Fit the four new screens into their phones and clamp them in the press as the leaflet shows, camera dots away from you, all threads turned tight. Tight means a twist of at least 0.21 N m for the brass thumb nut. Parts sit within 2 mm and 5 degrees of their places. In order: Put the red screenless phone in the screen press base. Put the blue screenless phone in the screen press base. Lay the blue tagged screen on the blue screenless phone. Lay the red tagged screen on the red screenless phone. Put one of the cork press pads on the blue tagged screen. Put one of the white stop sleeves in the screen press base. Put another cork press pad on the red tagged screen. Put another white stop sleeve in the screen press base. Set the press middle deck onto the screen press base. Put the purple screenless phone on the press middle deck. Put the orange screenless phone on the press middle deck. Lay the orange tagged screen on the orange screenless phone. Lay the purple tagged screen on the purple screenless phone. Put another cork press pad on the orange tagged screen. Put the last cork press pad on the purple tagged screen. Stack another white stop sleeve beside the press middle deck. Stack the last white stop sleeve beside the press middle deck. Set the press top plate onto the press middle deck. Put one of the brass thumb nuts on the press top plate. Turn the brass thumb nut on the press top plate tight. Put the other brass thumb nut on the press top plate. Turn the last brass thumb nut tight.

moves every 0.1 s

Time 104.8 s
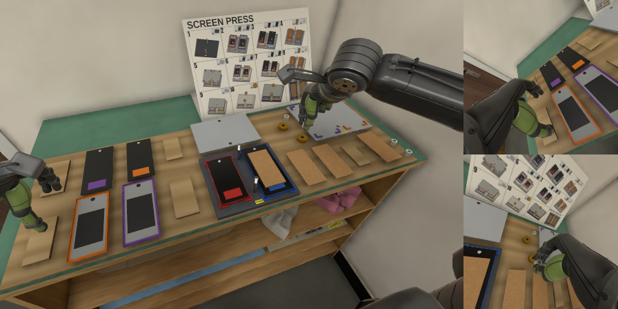C546 R544590363501600500505500600007t515536624i524557625m507559625r490542556l478542551e612554302 L416591304499600499532500405070t515496624i524411625m507411625r490459566l478461560e369546227 E481546

R446499484500485500500e478498524 Le500501500
R446499485500485500500e475497525
R447499485500485501500e471499525
R447500485500486501500e470498524
R450499486500486500500e469500523
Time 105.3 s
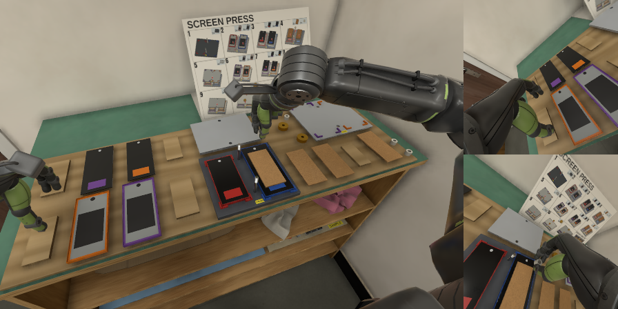C546 R518590356501600500481500598006t515536624i524557625m507559625r490542556l478542551e598553315 L416591304499600499532500405070t515496624i524411625m507411625r490459566l478461560e369546227 E481546

R456499487500488500500e472500519
R470503491500492501500
R486506495500496501500
R495505497500498500500
R499502499500499500500
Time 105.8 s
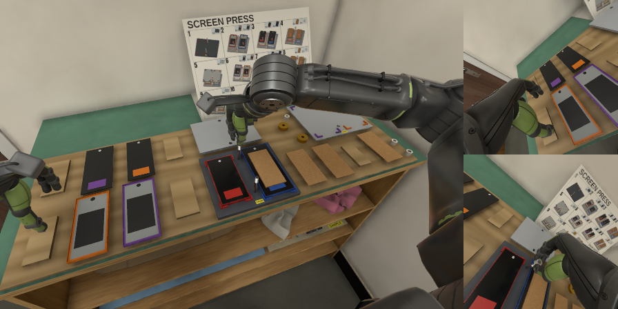C546 R504592352501600500467500595006t515536624i524557625m507559625r490542556l478542551e588554321 L416591304500600499532500405070t515496624i524411625m507411625r490459566l478461560e369546227 E481546

hold
R501500499
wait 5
R501499500
hold
Rt502514495m499492496r500501499
R501499499
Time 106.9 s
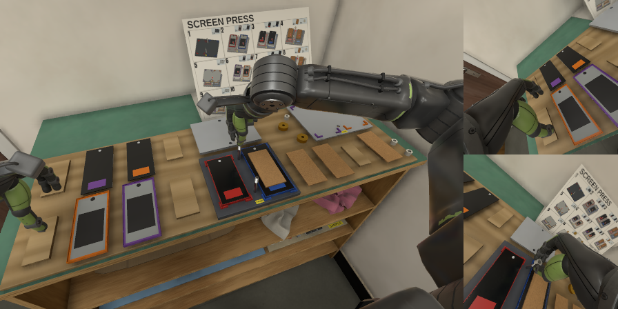C546 R504592352501600500467500595006t515536624i524557625m506558625r490542556l478542551e589554321 L416591304500600499532500405070t515496624i524411625m507411625r490459566l478461560e369546227 E481546

hold
hold
R501500498
R502501497500500501500
R502502498
